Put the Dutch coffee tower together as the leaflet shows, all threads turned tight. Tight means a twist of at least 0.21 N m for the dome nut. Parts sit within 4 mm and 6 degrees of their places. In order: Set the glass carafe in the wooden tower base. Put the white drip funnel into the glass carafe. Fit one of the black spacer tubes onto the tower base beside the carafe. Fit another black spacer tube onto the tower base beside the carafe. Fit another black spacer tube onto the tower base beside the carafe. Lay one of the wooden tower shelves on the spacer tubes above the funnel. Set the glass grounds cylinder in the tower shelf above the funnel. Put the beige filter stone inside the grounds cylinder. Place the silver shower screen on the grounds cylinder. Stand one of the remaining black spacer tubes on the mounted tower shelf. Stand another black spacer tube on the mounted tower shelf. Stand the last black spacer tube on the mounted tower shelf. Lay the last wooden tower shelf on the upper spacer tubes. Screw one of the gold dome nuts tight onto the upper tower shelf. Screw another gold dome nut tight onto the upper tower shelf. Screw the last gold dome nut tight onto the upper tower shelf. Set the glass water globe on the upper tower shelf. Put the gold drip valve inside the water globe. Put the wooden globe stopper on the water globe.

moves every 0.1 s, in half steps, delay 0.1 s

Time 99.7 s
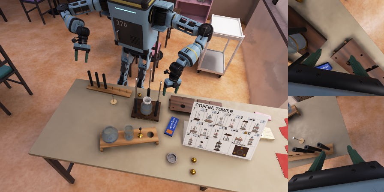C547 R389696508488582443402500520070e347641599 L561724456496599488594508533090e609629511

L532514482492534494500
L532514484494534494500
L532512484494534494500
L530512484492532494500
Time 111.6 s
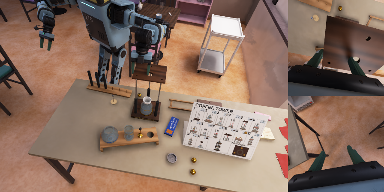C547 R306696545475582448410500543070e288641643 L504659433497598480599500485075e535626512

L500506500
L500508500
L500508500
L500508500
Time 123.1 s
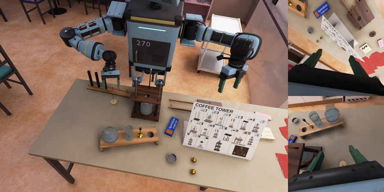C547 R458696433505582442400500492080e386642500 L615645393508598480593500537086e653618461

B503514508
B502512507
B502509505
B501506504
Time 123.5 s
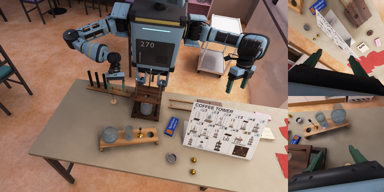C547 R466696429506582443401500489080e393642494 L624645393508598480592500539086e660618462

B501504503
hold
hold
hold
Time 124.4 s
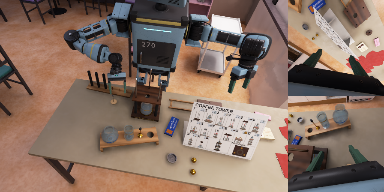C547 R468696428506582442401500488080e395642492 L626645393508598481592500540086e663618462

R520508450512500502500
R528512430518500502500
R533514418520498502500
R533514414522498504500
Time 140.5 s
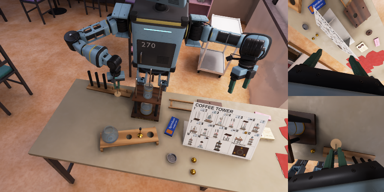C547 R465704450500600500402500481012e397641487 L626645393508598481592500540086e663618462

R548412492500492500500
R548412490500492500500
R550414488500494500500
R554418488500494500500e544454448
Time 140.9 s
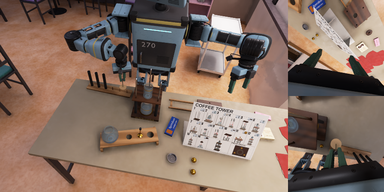C547 R476684448500600500403500475012e404633476 L626645393508598481592500540086e663618462

R558420484500494500500e550452446
R562424480500494500500e556454448
R566432476502494500500
R570438470500496500500
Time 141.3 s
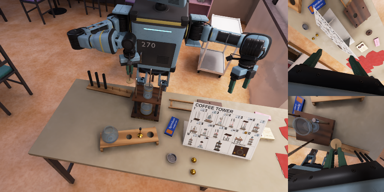C547 R489667445500600500405500470012e415624464 L626645393508598481592500540086e663618462

R572458466500496500500
R572476462500496498500
R572496458500496498500
R568508456498496500500
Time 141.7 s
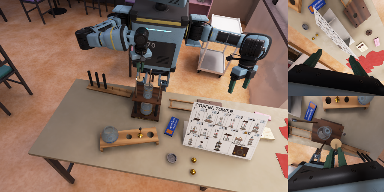C547 R504656438500600501406500467012e431617454 L626645393508598481592500540086e663618462

R550512464498496500500
R530512478
R512508490
hold
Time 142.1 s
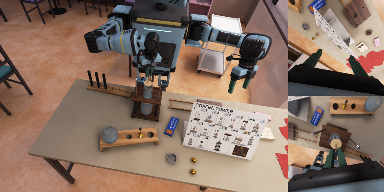C547 R516658430500600500406500465012e442618449 L626645393508598481592500540086e663618462

hold
hold
hold
hold
R500500500
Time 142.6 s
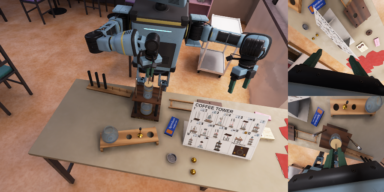C547 R516659430500600500406500465012e443618448 L626645393508598481592500540086e663618462

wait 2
R500502500
R502504500
R502506500
R502508500
R502510500
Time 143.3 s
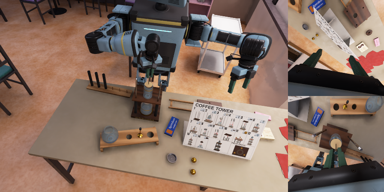C547 R516660430500600500406500465012e443619448 L626645393508598481592500540086e663618462

R502510500
R500510500
R500510500
R500508500
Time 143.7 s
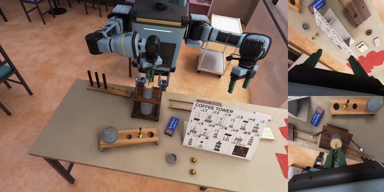C547 R517662430500600500406500465012e443620448 L626645393508598481592500540086e663618462

R500506500
hold
hold
hold
R500508502
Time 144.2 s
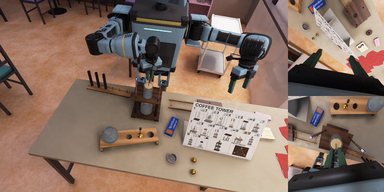C547 R517663430500600500406500465012e443621448 L626645393508598481592500540086e663618462

R500518502
R500534500
R500548498
R500556500
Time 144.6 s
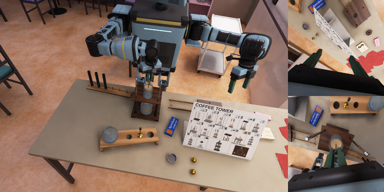C547 R517669430500600500406500465012e442623448 L626645393508598480592500540086e663618462

R500556500
R500548500
R500540502
R500528502
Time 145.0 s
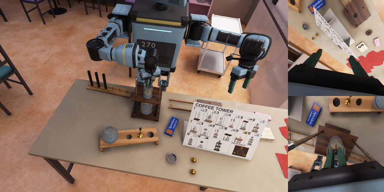C547 R517681430500600500406500465012e442630448 L626645393508598481592500540086e663618462

R500516500500500500510
R500506500500500500509
hold
hold
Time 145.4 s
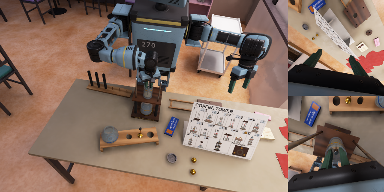C547 R517684430500600500406500465021e442632449 L626645393508598480592500540086e663618462

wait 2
R500486500
R498470500e500476498
R490456510
R476450522
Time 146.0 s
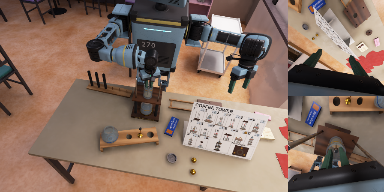C547 R517680430500600500406500465021e442630448 L626645393508598481592500540086e663618462

R452456532
R430468538
R414476531
R406478517
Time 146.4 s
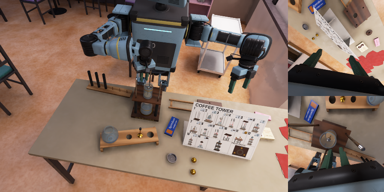C547 R507671437500600500406500465021e432625453 L626645393508598481592500540086e663618462

R400478501
R398478489
R400478483
R406480483e444488556
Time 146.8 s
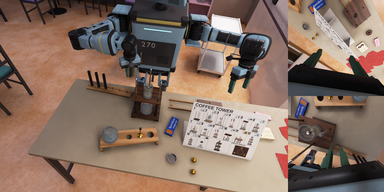C547 R485666438500600500406500465021e413624465 L626645393508598480592500540086e663618462

R428484488
R456490492
R480494496
hold
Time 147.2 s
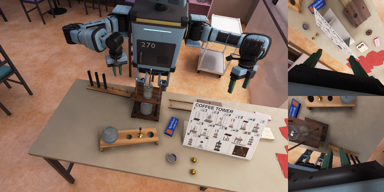C547 R469662435500600500406500465021e404622475 L626645393508598480592500540086e663618462

hold
hold
B500498497
B500494489
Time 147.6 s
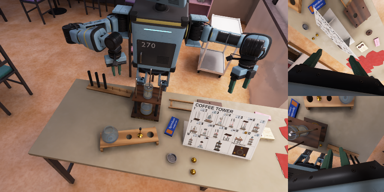C547 R468662435500600500406500465021e404622475 L626645393508598480592500540086e663618462

B500489478
B499483467
B499477457
B499472449
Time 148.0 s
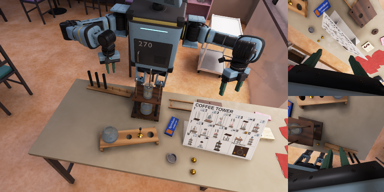C547 R456662442500600500404500472021e397622484 L610645387506598480595500532086e654618455

B498469442
B497467438
B497466435
B498466435
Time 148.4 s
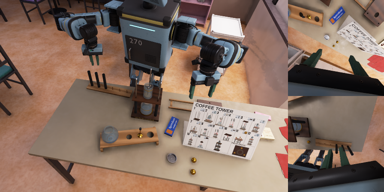C547 R429662460500600500400500490021e379622511 L570645378503598479599500515086e628618438

B498467436
B498469441
B498472447
B499476454
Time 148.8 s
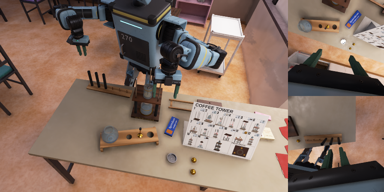C547 R405662484500600500400500509021e366622545 L528645377499598479600500496086e595618425

B499481463
B499486474
B500492485
hold
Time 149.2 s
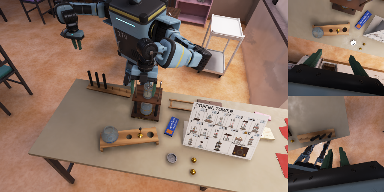C547 R394662500500600500402500520021e361622566 L506645380497598479599500486086e575618420

hold
hold
hold
hold
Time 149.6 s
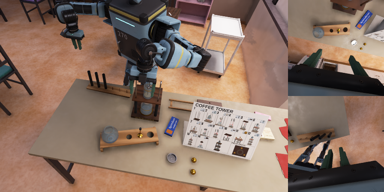C547 R395662499500600500402500520021e361622568 L506645380497598479599500485086e574618419

hold
hold
hold
R500504500 L500506500
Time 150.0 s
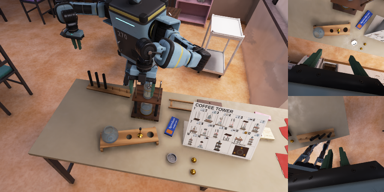C547 R394662500500600500402500520021e361622568 L506645380497598479599500485086e574618419

R498520500502500498500e492540490 L498522498502500498500e492534490
R498540500e486578478 L498542496e486566480
R500556498504500498500e482598474 L498560496504500498500e488584478
R500550498e486590478 L500550498e494578484
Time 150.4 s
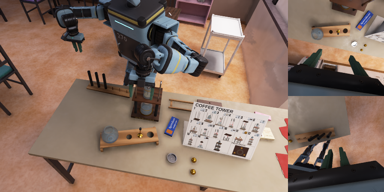C547 R394670500502600502402501520021e359631566 L505653380498598481599499485086e572625417

R502542500e488576482 L502542502e494566488
R502534502e490564484 L502534504e494558488
R500532500498500502500e490560486 L502532502e494554490
R498532500e492562484 L502532500498500500500e496552490
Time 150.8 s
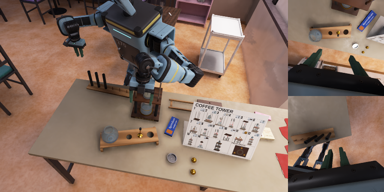C547 R394679500501600502402501520021e356649561 L505662380498598481599499485086e571641414

R500532500e494564482 L502532500e498548492
R500528500498500502500e494558484 L502528502498500502500e500540494
R500518500e492542484 L500516502e498534494
Le494518494
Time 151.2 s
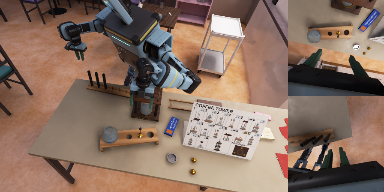C547 R394686500500600500402500520021e355662558 L505669380497598480599500485086e570651413

R500498500 L500498500
hold
L500504500500500500500
R500504500500500500500
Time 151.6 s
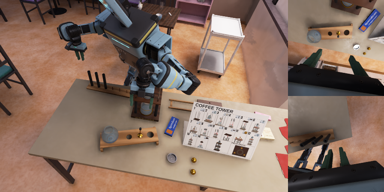C547 R394685500500600500402500520021e354664556 L505668380497598479599500485086e570654412

R500502500 L502502500500498500493
L504506498500494500500
L508512494500490500500
L514520488502482500500e516494508
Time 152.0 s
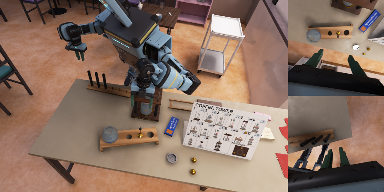C547 R394686500500600500402500520021e354664557 L506669380497598479599500488079e570654412

L522526484504472500500
L526528482504466502500
L526532482502466502500
L528534482502466500500
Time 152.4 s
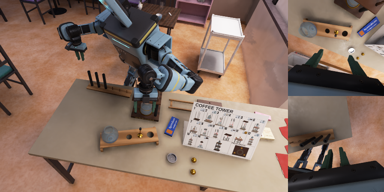C547 R394686500500600500402500520021e354664556 L511675376501598481600501510079e574653414

L526534482504464500500
L526532482504464502500
L526532482504466502500
L526532482504466500500
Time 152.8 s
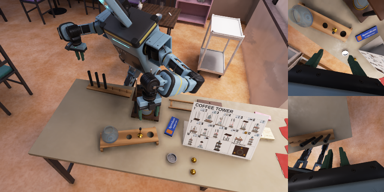C547 R394686500500600500402500520021e354664556 L517682372505599484593501536079e577654416

L526532482502466500500
L526532482502464502500
L526532482502464502500
L526530482502466502500
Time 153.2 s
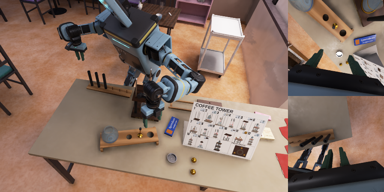C547 R394686500500600500402500520021e354664556 L523689368508599488580501560079e579655417

L526532482502466502500
L524532482502466502500
L524532482502466504500
L526532482502466504500
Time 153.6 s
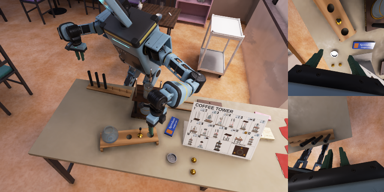C547 R394686500500600500402500520021e354665556 L529696364509599492561501579079e580656418

L526532482502466502500
L524532482502464502500
L524532482502464504500
L524530482502466504500
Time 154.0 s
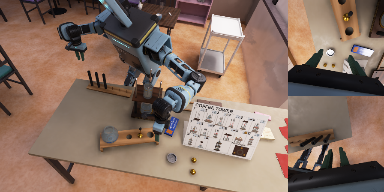C547 R394686500500600500402500520021e354665556 L535703360508600496537501593079e581657419

L524532482502466504500
L524532482500466502500
L524532482500466502500
L524532482500464504500
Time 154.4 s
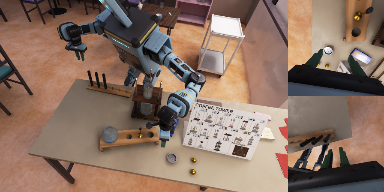C547 R394686500500600500402500520021e354665556 L540710357507600499512501599079e581658419

L524532482500464504500
L524532480500466502500
L524532480500466502500
L524532482498466504500
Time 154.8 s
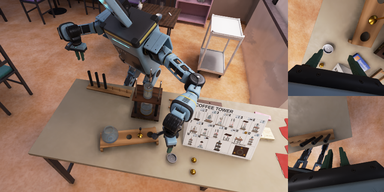C547 R394686500500600500402500520021e354665556 L546717352505600500484500599079e581660419

L524530482498466504500
L526532482500466502500
L524532480500466504500
L522530482500466504500
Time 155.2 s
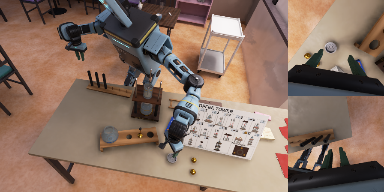C547 R394686500500600500402500520021e354665556 L551724348502600500459500591079e580662419

L522526484498468502500
L516520488498476502500
L510514492500486502500
hold
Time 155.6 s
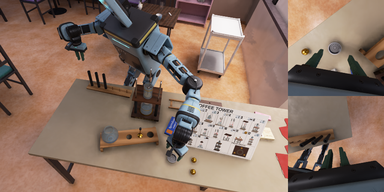C547 R394686500500600500402500520021e354665556 L556729345500600500440500580079e578664418

L500502498
hold
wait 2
L500506500
L502514500
